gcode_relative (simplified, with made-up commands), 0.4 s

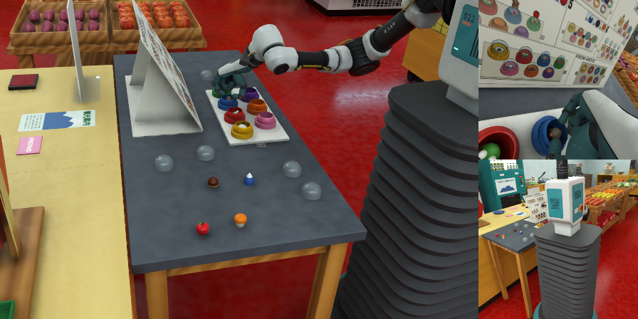R 428 -489 857, 1 0 -100, 67 -75 1, 13, tips 17 27 106, 17 67 108, 7 43 74, -10 41 65, -22 40 58. Base. Camera 865 702 1463, -32 -78 -55, -94 34 5

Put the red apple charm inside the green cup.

G91 G1 X0.0 Y0.1 Z15.2 A0.0 B0.0 C0.0 S14.3
M100 (thumb) -0.5 -2.6 0.0
M100 (index) 0.1 1.9 0.1
M100 (little) 0.4 -1.3 1.7
